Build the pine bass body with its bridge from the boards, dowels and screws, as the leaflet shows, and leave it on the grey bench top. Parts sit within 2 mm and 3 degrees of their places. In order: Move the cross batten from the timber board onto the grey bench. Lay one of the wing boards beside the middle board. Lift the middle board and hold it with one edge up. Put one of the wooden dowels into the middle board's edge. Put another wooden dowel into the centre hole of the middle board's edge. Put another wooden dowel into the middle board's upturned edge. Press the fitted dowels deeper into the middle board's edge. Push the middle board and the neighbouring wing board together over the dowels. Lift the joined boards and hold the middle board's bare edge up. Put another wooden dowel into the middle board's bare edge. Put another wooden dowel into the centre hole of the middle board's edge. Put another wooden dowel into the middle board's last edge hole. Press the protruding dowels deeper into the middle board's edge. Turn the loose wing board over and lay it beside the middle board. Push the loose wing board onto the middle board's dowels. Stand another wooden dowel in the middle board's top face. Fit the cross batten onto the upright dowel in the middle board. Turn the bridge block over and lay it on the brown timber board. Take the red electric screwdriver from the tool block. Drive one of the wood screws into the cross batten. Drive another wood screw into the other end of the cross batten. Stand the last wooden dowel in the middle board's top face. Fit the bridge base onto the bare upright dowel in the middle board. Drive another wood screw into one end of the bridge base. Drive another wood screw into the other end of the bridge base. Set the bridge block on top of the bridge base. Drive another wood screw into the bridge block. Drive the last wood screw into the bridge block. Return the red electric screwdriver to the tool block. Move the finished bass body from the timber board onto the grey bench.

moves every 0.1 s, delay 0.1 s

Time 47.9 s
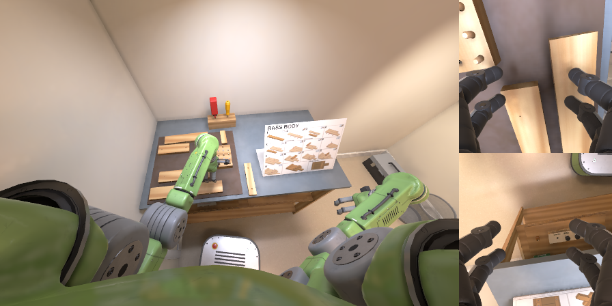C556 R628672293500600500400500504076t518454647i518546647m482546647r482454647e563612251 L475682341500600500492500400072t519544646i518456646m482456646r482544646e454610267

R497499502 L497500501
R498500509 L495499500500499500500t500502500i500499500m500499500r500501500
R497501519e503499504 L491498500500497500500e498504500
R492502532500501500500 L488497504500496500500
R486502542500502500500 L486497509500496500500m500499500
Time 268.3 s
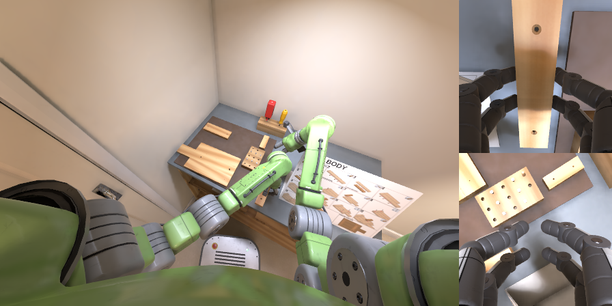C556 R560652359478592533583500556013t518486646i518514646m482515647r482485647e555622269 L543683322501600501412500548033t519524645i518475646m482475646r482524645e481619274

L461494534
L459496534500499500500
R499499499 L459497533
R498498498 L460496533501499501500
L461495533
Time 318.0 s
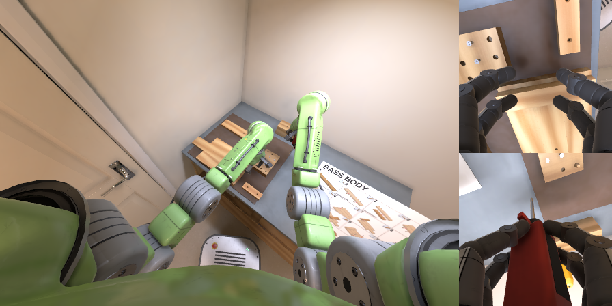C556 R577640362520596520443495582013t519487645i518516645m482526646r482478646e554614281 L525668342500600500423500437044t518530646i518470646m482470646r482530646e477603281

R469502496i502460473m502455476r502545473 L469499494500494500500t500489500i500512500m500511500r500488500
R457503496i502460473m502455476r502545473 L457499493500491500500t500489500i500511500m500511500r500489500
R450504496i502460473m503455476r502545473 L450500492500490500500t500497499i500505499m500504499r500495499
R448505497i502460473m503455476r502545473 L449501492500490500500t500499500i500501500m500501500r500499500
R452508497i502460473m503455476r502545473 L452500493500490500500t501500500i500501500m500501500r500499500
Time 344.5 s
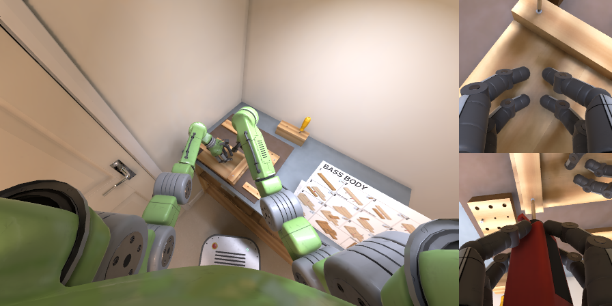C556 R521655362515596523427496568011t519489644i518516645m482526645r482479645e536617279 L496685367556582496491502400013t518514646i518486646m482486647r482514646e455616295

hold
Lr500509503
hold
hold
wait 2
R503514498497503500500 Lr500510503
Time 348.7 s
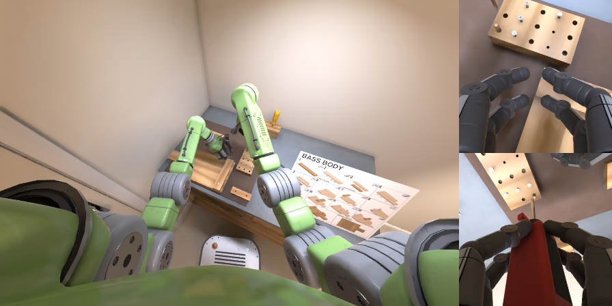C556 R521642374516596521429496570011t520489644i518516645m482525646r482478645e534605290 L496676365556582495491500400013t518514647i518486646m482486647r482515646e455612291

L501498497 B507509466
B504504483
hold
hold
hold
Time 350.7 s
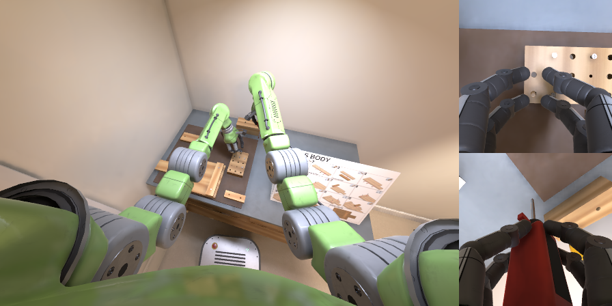C556 R538641391518597518439496579011t520489644i518516645m482525646r482478645e538597303 L510676374537592489472500404013t518514647i518486646m482486647r482515646e466603307

hold
hold
hold
Rt498525485i501460474m501456476r501544474
Ri501460474m501456476r501544474
R500498497i501460474m501456476r501544474
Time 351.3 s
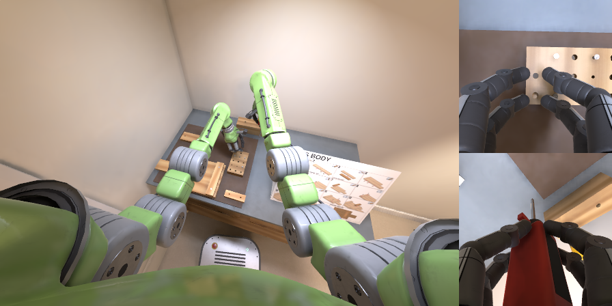C556 R539640391518596519439496579011t520489644i518516645m482525646r482478645e539596304 L511675375538592489472500404013t518514647i518486646m482486647r482515646e467603308

Ri501460474m501456476r501544474
Ri501460474m501456476r501544474
Ri501460474m501456476r501544474
Ri501460474m501456476r501544474
Ri501460474m501456476r501544474 L500501498
Ri501460474m501456476r501544474 L500505498
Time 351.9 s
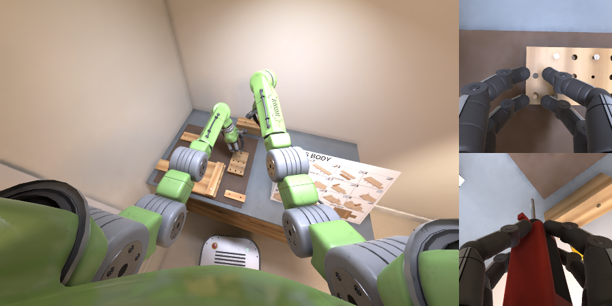C556 R539640391518596519439496579011t520489644i518516645m482525646r482478645e539596304 L511675375538592489472500404013t518514647i518486646m482486647r482515646e467604308

Ri501460474m501456476r501544474 L500509498
Ri501460474m501456476r501544474 L500512498500499500500
Ri501460474m501456476r501544474 L500512498
Ri501460474m502456476r501544474 L500509499
Ri501460474m502456476r501544474 L500505499
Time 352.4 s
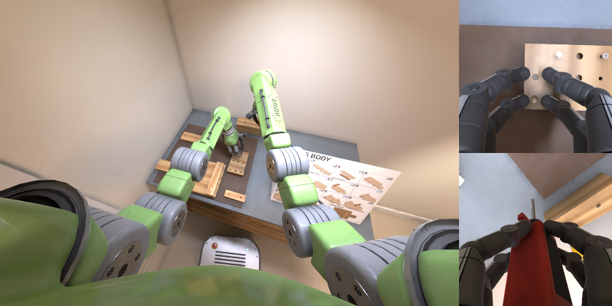C556 R539640391518596519439496579011t520489644i518516645m482525646r482478645e539596304 L511681375538592489472500404013t518514647i518486646m482486647r482515646e467605309

Ri501460474m502456476r501544474
Ri501460474m502456476r502544474
Ri502460474m502456476r502544474
Ri502460474m502456476r502544474 Lm500499500
Ri502460474m502456476r502544474 Lt500495500i500505500m500504500r500496500
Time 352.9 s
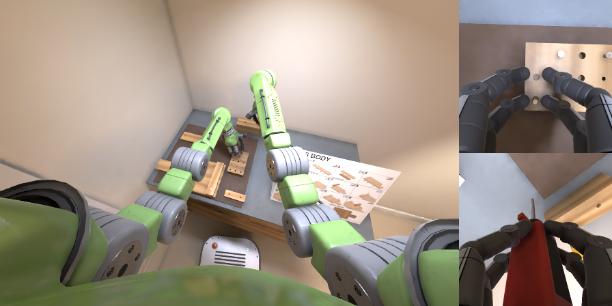C556 R539640391518596519439496579011t520489644i518516645m482525646r482478645e539596304 L511682375538592489472500404013t518514647i518486646m482486646r482514646e467605309

Ri502460474m502456476r502544474
Ri502460474m502456476r502544474 Lt500495500i500505500m500504500r500496500
Ri502460474m502456476r502544474 Lt500495500i500505500m500505500r500496500
Ri502460474m502456476r502544474 Lt500495500i500505500m500505500r500496500
Ri502460474m502456476r502544474 Lt500498500i500503500m500501500r500499500
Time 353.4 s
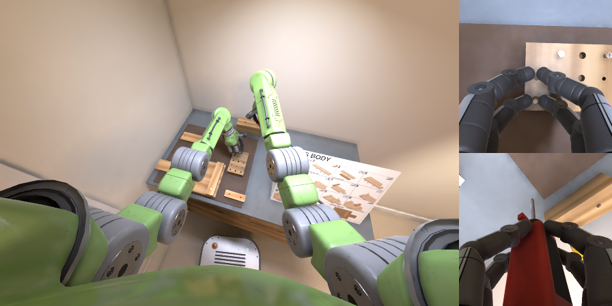C556 R539640391518596519439496579011t520489644i518516645m482525646r482478645e539596304 L511682375538592490472500404000t518507647i518492647m482489647r482511647e467605309

Ri502460474m502456476r502544474 L499499497t500498498i500505497m500505497r500494497
Ri502460474m502456476r502544474 L499497497t500494496i500511494m500512494r500488494
Ri502460474m502456476r502544474 L500492498t500489494i500516491m500518491r500482491
Ri502460474m502456476r502544474 L500487498t500495498i500507497m500509497r500492497
Ri502460474m502456477r502544475 L500484498t500499500i500502499m500504499r500497499
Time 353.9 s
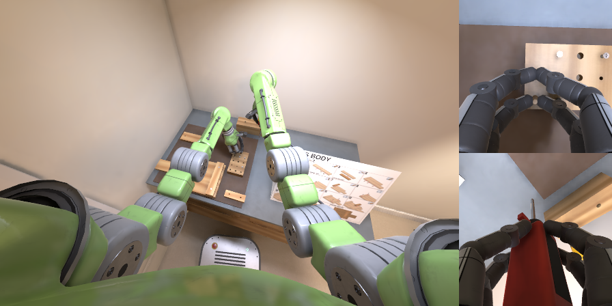C556 R539640391518596519439496579011t520489644i518516645m482525646r482478645e539596304 L511680375538592489472500404000t518506645i518495645m482491646r482509646e467605308

Ri502460474m502456477r502544475 L500482498i500501500
Ri502460473m502456476r502544474 L493485496499499500500t500499499i500501499
Ri502460474m502456476r502544474 L482492492499496500500t500499499i500502499
Rt497525485i502460474m502456476r502544474 L467497486500493500500
Ri502460474m502456476r502544474 L454499482500490500500e477516472
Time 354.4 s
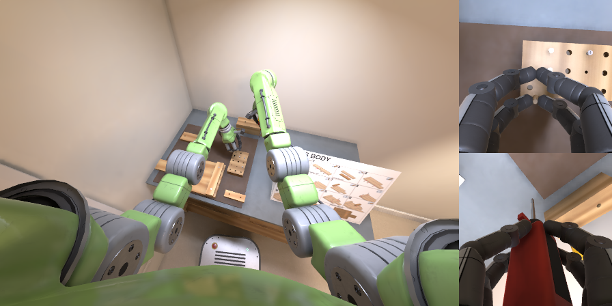C556 R539640391518596519439496579011t520489644i518516645m482525646r482478645e539596304 L506674373538592491476500403000t518507646i518493646m482490647r482510646e465604305

Ri502460474m502456476r502544474 L447499479500489500500
Ri502460474m502456476r502544474 L446500478500488500500t500498499i500503499
Ri502460474m502456476r502544474 L446500478499488500500
R500498499i502460474m502456476r502544474 L446500479499489501500
Ri502460474m502456476r502544474 L447500480499489501500
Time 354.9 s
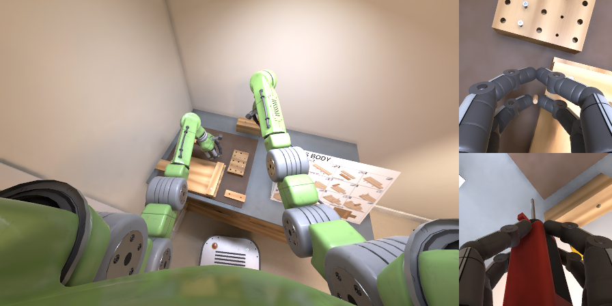C556 R539640391518596519439496579011t520489644i518516645m482525646r482478645e539597305 L478674363539592499497501400000t518507646i518494646m482490647r482510646e453611287

Ri502460474m502456476r502544474 L447501480499488500500
Ri502460474m502456476r502544474 L446501480499488500500
Ri502460474m502456476r502544474 L446501479500489501500
Ri502460474m502456476r502544474 L449503481500491501500
Ri502460474m502456476r502544474 L455507484
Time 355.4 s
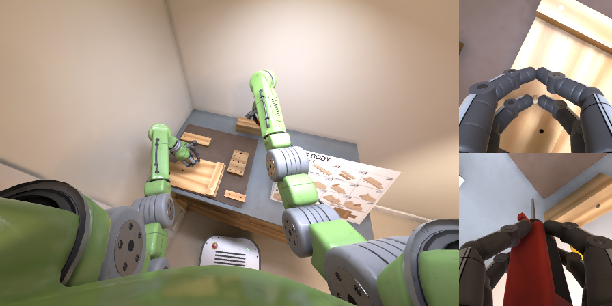C556 R539640391518596519439496579011t520489644i518516645m482525646r482478645e539596305 L450674353538592508518501402000t518507646i518494646m482490647r482510646e445613274

Ri502460474m502456476r502544474 L464510487499498501500
Ri502460474m502456476r502544474 L474509489
Ri502460474m502456476r502544474 L485506491
Ri502460474m502456476r502544474 L494502495
Ri502460474m502456476r502544474 L499500497
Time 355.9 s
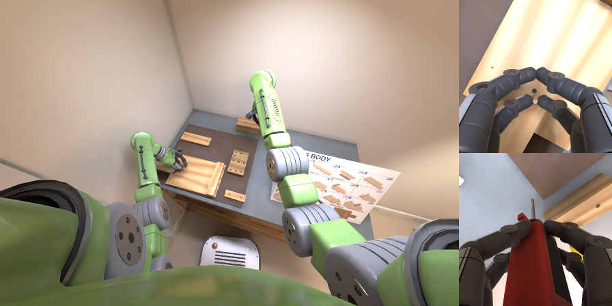C556 R539640391518596519439496579011t520489644i518516645m482525646r482478645e539596304 L435678347538592508521500402000t518507646i518494646m482490647r482510646e441614271

Ri502460474m502456476r502544474
Ri502460474m502456476r502544474
Ri502460474m502456476r502544474
Ri502460474m502456476r502544474 L503501501
Ri502460474m502456476r502544474 L507503503
Ri502460474m502456476r502544474 L506504502
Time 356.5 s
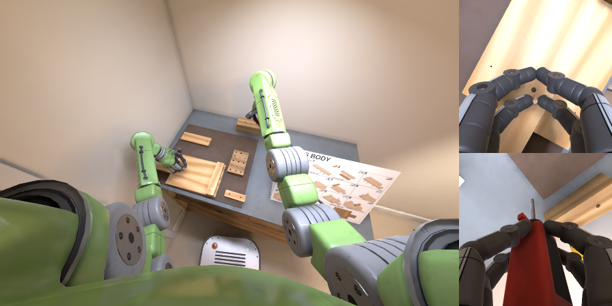C556 R539640392518596519439496579011t520489644i518516645m482525646r482478645e539596305 L435679348538592508521500402000t518507646i518494646m482490647r482510646e441614271

Ri502460474m502456476r502544474 L503504500
Ri502460474m503456476r502544474 L501502499
Ri502460474m503456476r502544474
Ri502460474m503456476r502544474
Ri502460474m503456476r502544474
Ri502460474m503456476r503544474
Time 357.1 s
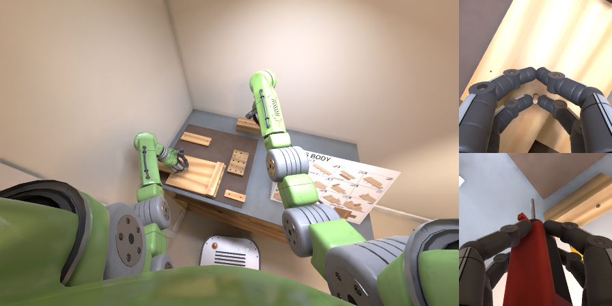C556 R539640391518596519439496579011t520489644i518516645m482525646r482478645e539596305 L437681348538592508521500402000t518507646i518494646m482490647r482510646e442615272

Ri502460474m503456476r503544474
Ri502460474m503456476r503544474
Ri503460474m503456476r503544474 L501499498
Ri503460474m503456476r503544474
Ri503460474m503456476r503544474
Ri503460474m503456476r503544474 L501499499
Ri503460473m503456476r503544474
Ri503460473m503456476r503544474
Ri503460474m503456476r503544474 L500501499
Ri503460474m503456476r503544474 L500502499
Ri503460474m503456476r503544474 L501503499
Ri503460473m503456476r503544474 L501504499
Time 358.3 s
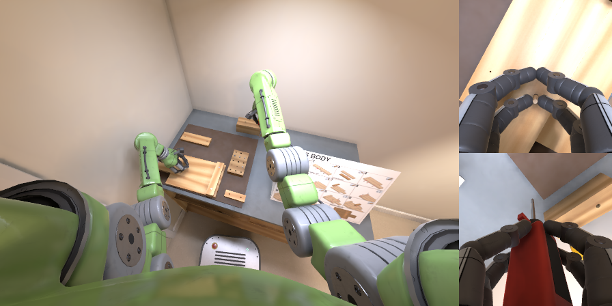C556 R539640391518596519439496579011t520489644i518516645m482525646r482478645e539596305 L437681348538592508521500402000t518507646i518494646m482490647r482510646e442615272

Ri503460473m503456476r503544474 L501504499
Ri503460473m503456476r503544474 L500503499
Ri503460474m503456476r503544474
Ri503460474m503456476r503544474 Lr500495498
Ri503460473m503456476r503544474 L501500499
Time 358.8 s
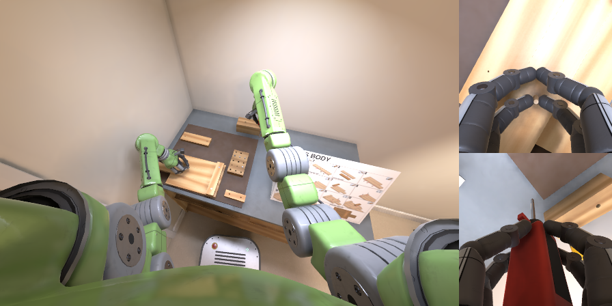C556 R539640392518596519439496579011t520489644i518516645m482525646r482478645e539596305 L437683349538592508521500402000t518507646i518494646m482491646r482511646e441616272

Ri503460473m503456476r503544474
Ri503460473m503456476r503544474
Ri503460474m503456476r503544474 L501499499t500502500i500499500m500500499r500498499
Ri503460474m503456476r503544474 L501498499t500506501i500494501m500497500r500502500
Ri503460473m503456476r503544474 L501496499t500507501i500492501m500495501r500503501
Ri503460473m503456476r503544474 L500494499m500495501r500503501
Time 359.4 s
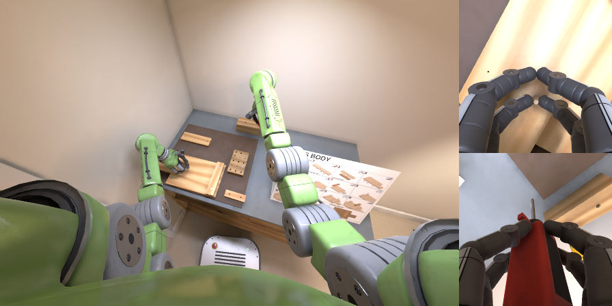C556 R539640392518596519439496579011t520489644i518516645m482525646r482478645e539596305 L437683349538592508521500402001t518509646i518492646m482490646r482512646e442616272

Ri503460473m503456476r503544474 L500491498m500497500
Ri503460473m503456476r503544474 L501486498r500501500
Ri503460473m503456476r503544474 L501479498
Ri503460473m503456476r503544474 L501478499
Ri503460473m503456476r503544474 L500487499
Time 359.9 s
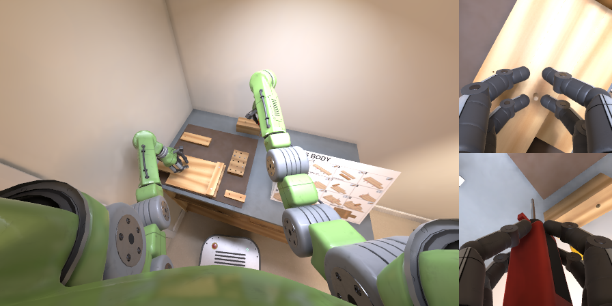C556 R539640391518596519439496579011t520489644i518516645m482525646r482478645e539596305 L437677348537592508521500402013t518514647i518486647m482486646r482514647e442613271

Ri503460473m503456476r503544474 L501496499
Ri503460473m503456476r503544474
Ri503460473m503456476r503544474
Ri503460473m503456476r503544474 B501502497
Ri503460473m503456476r503544474 B503511487
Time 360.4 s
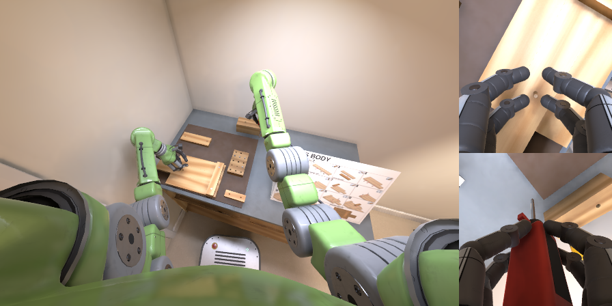C556 R539640391518596519439496579011t520489644i518516645m482525646r482478645e539596305 L437674349538592508521500402013t518514647i518486647m482486646r482514647e442612271

Ri503460473m503456476r503544474 B508525471
Ri503460473m503456476r503544474 B512537457
Ri503460473m503456476r503544474 B514543449
Ri503460473m503456476r503544474 B514543450
Ri503460473m503456476r503544474 B512536459
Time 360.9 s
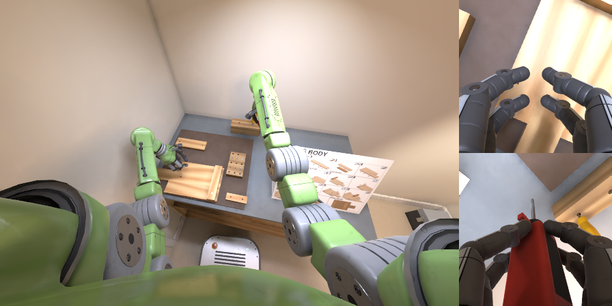C556 R538640392518596519439496579011t520489644i518516645m482525646r482478645e538596306 L436674349537592508521500402013t518514647i518486647m482486646r482514647e440612273

Ri503460473m503456476r503544474 B508523473
Ri503460473m503456476r503544474
Ri503460473m503456476r503544474
Ri503460473m503456476r503544474
Ri503460473m503456476r503544474
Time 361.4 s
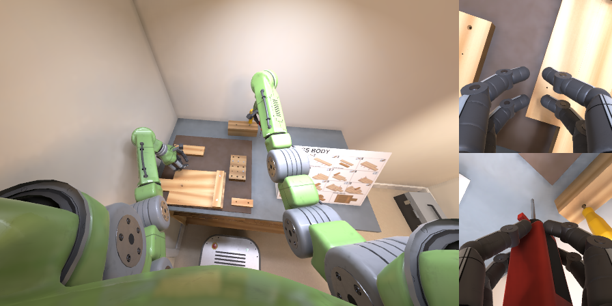C556 R541640391518596519439496579011t520489644i518516645m482525646r482478645e541597303 L439674348538592508521499402013t518514647i518486647m482486646r482514647e444612270

Ri503460473m503456476r503544474
Ri503460473m504456476r503544474
Ri503460473m504456476r503544474
Ri503460473m504456476r503544474
Ri503460473m504456476r503544474
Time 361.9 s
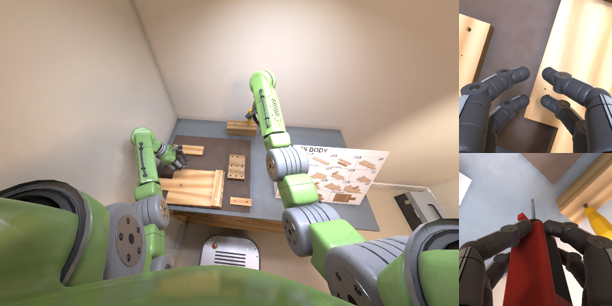C556 R540640391519596519439496579011t520489644i518516645m482525646r482478645e540596304 L437674349538592508521499402013t518514647i518486647m482486646r482514647e443612271

Ri503460473m504456476r503544474
Ri503460473m504456476r503544474 L502499501500501501500t500504500i500496500m500496500r500504500
Ri503460473m504456476r503544474 L499500511500503505500t500509500i500491500m500491500r500509500
Ri503460473m504456476r504544474 L498501522500506509500t500514500i500486500m500486500r500514500
Ri503460473m504456476r504544474 L499502533499510513500t500517500i500483500m500483500r500517500
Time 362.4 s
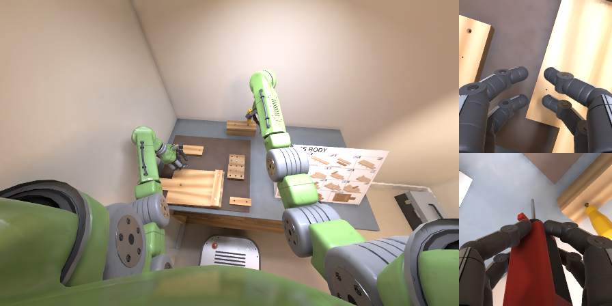C556 R539640392518596519439496579011t520489644i518516645m482525646r482478645e539597305 L436674351535593507519500402020t518518647i518482647m482482646r482518647e441612274

Ri503460473m504456476r504544474 L500502540499512516500t500518500i500481500m500481500r500519500
Ri504460473m504456476r504544474 L500501543500513518500t500518500i500481500m500481500r500519500
R501498498i504460473m504456476r504544474 L500500541501512517500
Ri504460473m504456476r504544474 L501502535501510514500
Ri504460473m504456476r504544474 L500504529501507510500
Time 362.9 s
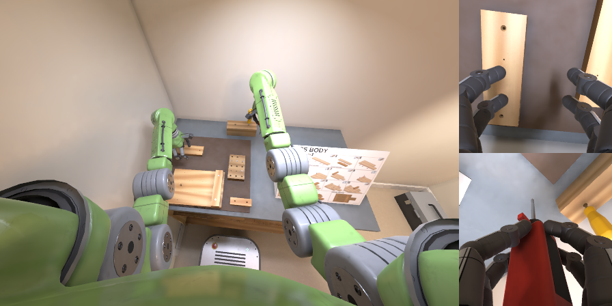C556 R539640391519596519439496579011t520489644i518516645m482525646r482478645e539596304 L435676371509600500498500400072t518544647i518457647m482457647r482543647e443609294

Ri504460473m504456476r504544474 L499507521501503506500
Ri504460473m504456476r504544474 L499506513
Ri504460473m504456476r504544474 L500504505
Ri504460473m504456476r504544474
Ri504460473m504456476r504544474
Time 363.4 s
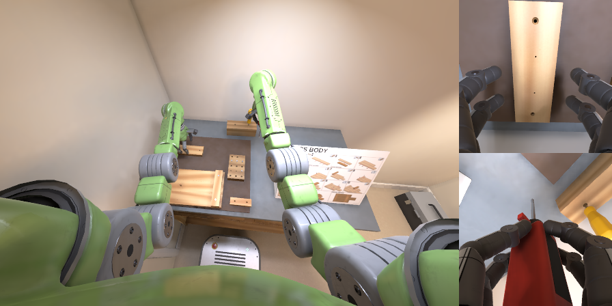C556 R539640391518596519439496579011t520489644i518516645m482525646r482478645e539596304 L435679382500600499492499400076t518546647i518454647m482454646r482546647e444606305

Ri504460473m504456476r504544474
Ri504460473m504456476r504544474
Ri504460473m504456476r504544474
Rt496524485i504460473m504456476r504544474
Ri504460473m504456476r504544474 L499499499
Ri504460474m504456476r504544474
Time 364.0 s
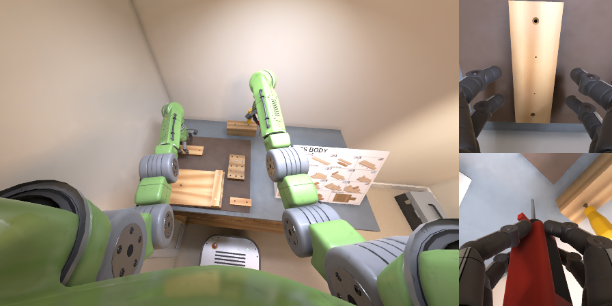C556 R539640391518596519439496579011t520489644i518516645m482525646r482478645e539596304 L435679382500600500492500400076t518546647i518454647m482454646r482546647e444607305

Ri504460474m504456476r504544474 L500499498
Ri504460474m504456476r504544474
Ri504460474m504456476r504544474
Ri504460474m504456476r504544474 L500503499
Ri504460474m504456476r504544474 L498509500500501500500
Ri504460474m504456476r504544474 L498514500
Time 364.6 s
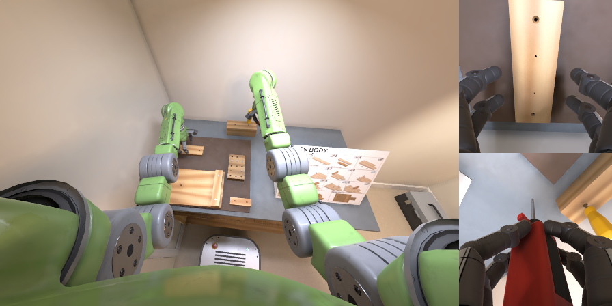C556 R539640391518596519439496579011t520489644i518516645m482526646r482478645e539596304 L434680382500600500492500400076t518546647i518454647m482454646r482546647e444607305

Ri504460474m504456476r504544474 L499516500
Ri504460474m504456476r504544474 L500516498
Ri504460474m504456476r504544474 L501514498
Ri504460474m504456476r504544474 L501512498
Ri504460474m504456476r504544474 L501508499
